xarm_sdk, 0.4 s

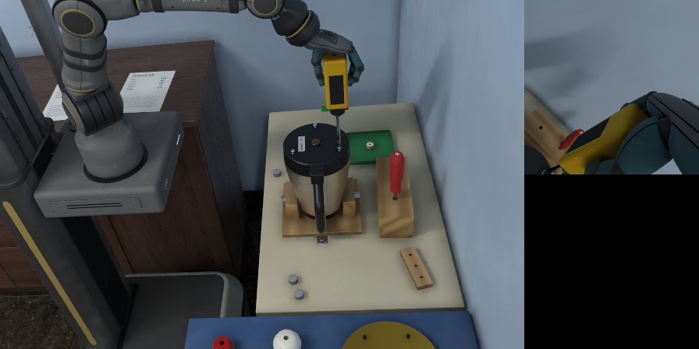R 567 -49 377, 2 2 -100, 100 1 2, 36, tips 12 12 104, 18 60 105, 4 61 105. Base. Camera 550 -928 952, -13 73 -67, 99 6 -13
arm.set_servo_cartesian([567.4, -49.4, 377.5, 178.7, -1.0, 90.5])
arm.set_gripper_position(377)
arm.move_thumb(12.4, 12.4, 104.3)
arm.move_index(17.5, 60.4, 105.2)
arm.move_middle(4.1, 61.1, 105.4)
base.move(0.0, 0.0, 0.0)

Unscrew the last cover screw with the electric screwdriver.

arm.set_servo_cartesian([568.3, -47.4, 388.4, 178.7, -1.0, 90.5])
arm.set_gripper_position(222)
arm.move_thumb(15.5, 47.3, 93.4)
arm.move_index(16.9, 37.3, 97.1)
arm.move_middle(4.2, 47.8, 100.9)
